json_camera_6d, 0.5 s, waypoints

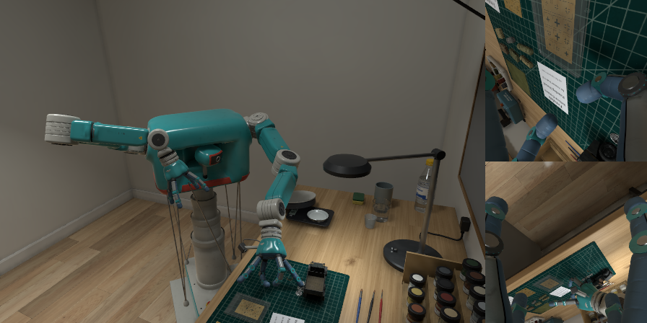R -184 115 1077, 42 88 23, 87 -32 -36, 126, tips 0 -73 123, 72 0 123, 0 72 123, -72 0 123. L 78 339 854, -4 90 -44, -43 38 82, 29, tips 0 21 111, 94 0 111, 0 -21 111, -96 0 108. Camera 666, -5 -94 -35
{"right": {"position": [-0.184, 0.115, 1.077], "rotation": [0.247, -0.351, 0.903, 0.873, -0.324, -0.364], "gripper": 0.126, "thumb": [0.000, -0.073, 0.123], "index": [0.072, 0.000, 0.123], "middle": [0.000, 0.072, 0.123], "ring": [-0.072, 0.000, 0.123]}, "left": {"position": [0.078, 0.339, 0.854], "rotation": [-0.900, -0.220, -0.376, -0.434, 0.380, 0.816], "gripper": 0.029, "thumb": [0.000, 0.021, 0.111], "index": [0.094, 0.000, 0.111], "middle": [0.000, -0.021, 0.111], "ring": [-0.096, 0.000, 0.108]}}

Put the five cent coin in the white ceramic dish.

{"right": {"position": [-0.184, 0.115, 1.077], "rotation": [0.247, -0.351, 0.903, 0.873, -0.324, -0.364], "gripper": 0.126, "thumb": [0.000, -0.073, 0.123], "index": [0.072, 0.000, 0.123], "middle": [0.000, 0.072, 0.123], "ring": [-0.072, 0.000, 0.123]}, "left": {"position": [0.072, 0.346, 0.859], "rotation": [-0.899, -0.217, -0.381, -0.437, 0.385, 0.813], "gripper": 0.029, "thumb": [0.000, 0.021, 0.111], "index": [0.097, 0.000, 0.108], "middle": [0.000, -0.021, 0.111], "ring": [-0.095, 0.000, 0.109]}}
